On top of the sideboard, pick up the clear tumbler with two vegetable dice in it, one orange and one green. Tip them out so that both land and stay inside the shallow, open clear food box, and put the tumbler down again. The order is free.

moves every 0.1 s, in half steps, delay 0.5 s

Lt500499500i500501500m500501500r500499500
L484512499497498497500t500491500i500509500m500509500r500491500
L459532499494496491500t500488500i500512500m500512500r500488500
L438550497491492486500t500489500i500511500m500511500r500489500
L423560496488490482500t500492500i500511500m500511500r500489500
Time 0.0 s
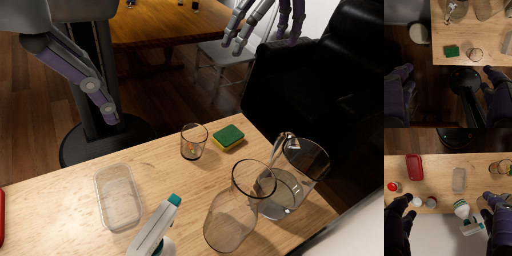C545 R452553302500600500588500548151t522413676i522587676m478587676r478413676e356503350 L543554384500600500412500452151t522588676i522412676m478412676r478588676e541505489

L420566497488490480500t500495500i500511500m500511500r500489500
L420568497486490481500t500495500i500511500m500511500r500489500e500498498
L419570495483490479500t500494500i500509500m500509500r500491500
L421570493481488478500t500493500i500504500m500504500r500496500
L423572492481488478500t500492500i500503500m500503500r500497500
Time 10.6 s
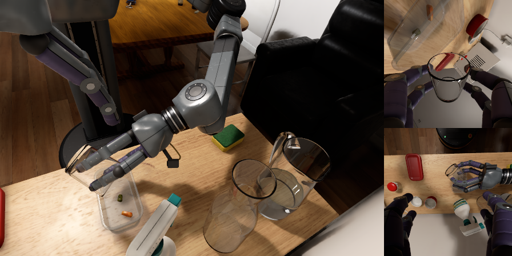C545 R452553302500600500588500548151t522413676i522587676m478587676r478413676e356503350 L455606321425551457496433426068t522545676i522457676m478459676r478543675e531558451

L510492528489488457500
L524492534491486457500
L535492537493484457500
L548490541493484457500
L557492545494482454500
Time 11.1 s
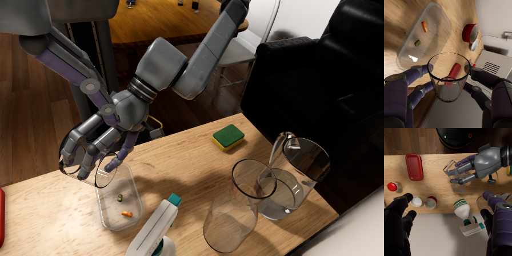C545 R452553302500600500588500548151t522413676i522587676m478587676r478413676e356503350 L453605324455570445469430436068t522545676i522457676m478459676r478543675e535534449

L564492548496480452500e485452499
L565490545498480451500e485456495
L565492545500482451500e481466488
L565496545500480451500e479472480
L567502545502480451500e475476471
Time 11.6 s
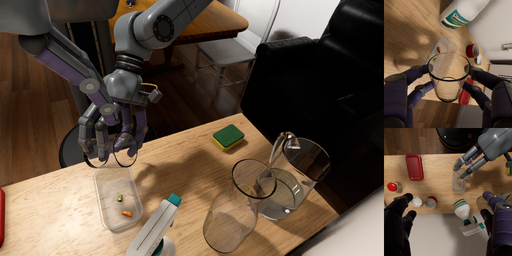C545 R452553302500600500588500548151t522413676i522587676m478587676r478413676e356503350 L465603334494575434451440436068t522545676i522457676m478459676r478543675e533511451

L567508543502480451500e471484459
L567518545504480452500e465494450
L565528543506480452500
L562540542508480451500
L558554539510480453500
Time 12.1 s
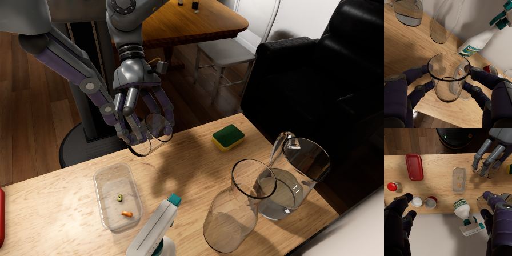C545 R452553302500600500588500548151t522413676i522587676m478587676r478413676e356503350 L484602347537566434440463429068t522545676i522458676m478459676r478543675e528501448

L546562533508482463500
L534564525506486478500
L522556518
L511546512
L503534505
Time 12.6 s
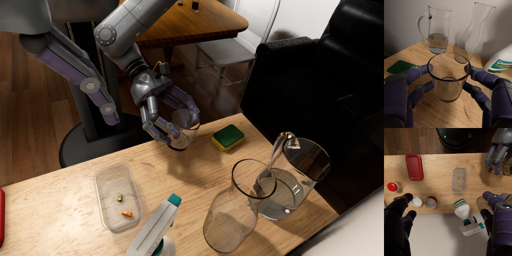C545 R452553302500600500588500548151t522413676i522587676m478587676r478413676e356503350 L503610358572544446443492418068t522545676i522458676m478459676r478543675e519504433

L500524502502500498500
L498514502
hold
hold
L500502502t500488498i500520497m500519497r500479496
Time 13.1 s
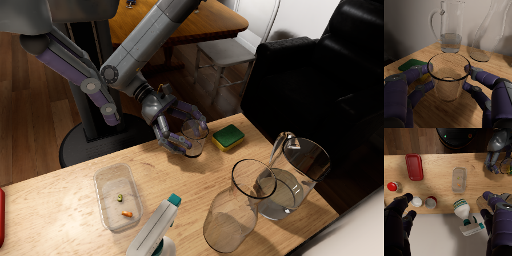C545 R453553302500600500588500548151t522413676i522587676m478587676r478413676e356503350 L509624362579538451448499415068t522545676i522458676m478459676r478543675e515515426

Lt500494499i500509499m500509499r500490499
Lt500501500i500499500m500499500r500501500
Lt500502500i500499500m500499500r500502500
Lt500503500i500497500m500497500r500503500
Lt500503500i500497500m500497500r500503500
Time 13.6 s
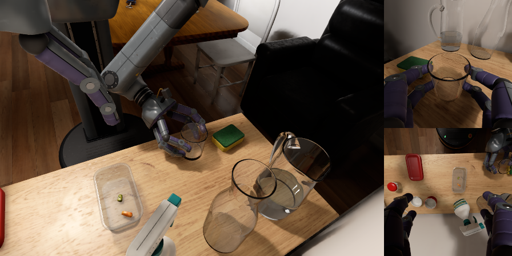C545 R452553302500600500588500548151t522413676i522587676m478587676r478413676e356503350 L509625362579537452448500415069t522545676i522458676m478459676r478543675e515517425

Lt500505500i500494500m500492500r500506500
Lt500503500r500505500
Lt500501500r500503500
hold
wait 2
L485492507t500505500i500494500m500494500r500506500
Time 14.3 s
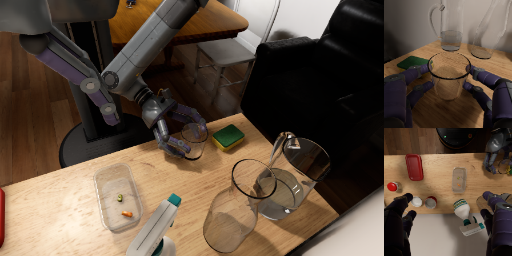C545 R452553302500600500588500548151t522413676i522587676m478587676r478413676e356503350 L509626362579537452448500415080t522551676i522452676m478452676r478549676e515517425

L469482517t500514500i500485500m500486500r500515500
L456474526t500517500i500482500m500482500r500518500
L448466532
L442456535
L439450538
L444448535
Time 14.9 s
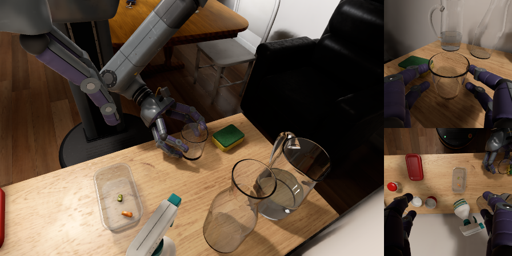C545 R453553302500600500588500548151t522413676i522587676m478587676r478413676e356503350 L506624364579537452448500415094t522557676i522444676m478444676r478556676e514516424

L453448529e482474494
L462454523e474464491
L471462517e469458490
L486478509e478472494
hold
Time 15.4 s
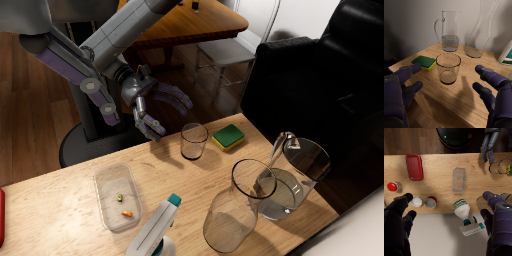C545 R452553302500600500588500548151t522413676i522587676m478587676r478413676e356503350 L490612373579538451447500415119t522569676i522431676m478431676r478569676e511511423

L502500500
hold
hold
L498500500
hold
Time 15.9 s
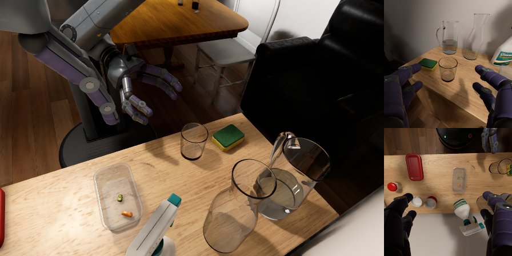C545 R452553302500600500588500548151t522413676i522587676m478587676r478413676e356503350 L484604377579537451448500415119t522569676i522431676m478430676r478569676e506504422

hold
hold
hold
hold
hold
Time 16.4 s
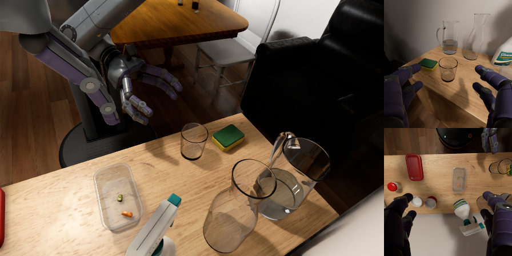C545 R452553302500600500588500548151t522413676i522587676m478587676r478413676e356503350 L484604377579537452448500415119t522569676i522431676m478430676r478569676e506504422

hold
hold
hold
hold
hold
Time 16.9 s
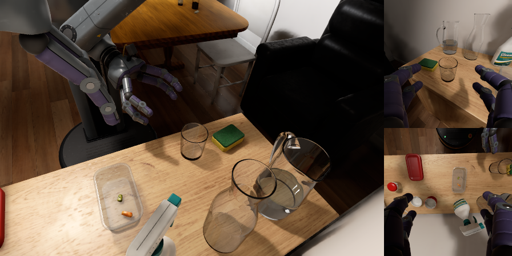C545 R452553302500600500588500548151t522413676i522587676m478587676r478413676e356503350 L484604377579537452448500415119t522569676i522431676m478430676r478569676e506504422

hold
hold
hold
hold
hold
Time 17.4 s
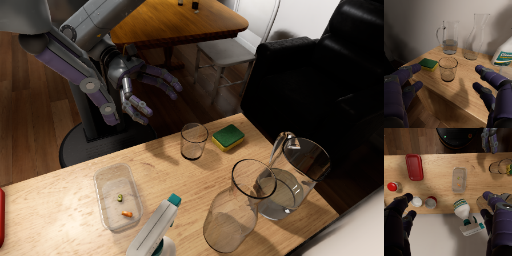C545 R452553302500600500588500548151t522413676i522587676m478587676r478413676e356503350 L484604377579537452448500415119t522569676i522431676m478431676r478569676e506504422

done
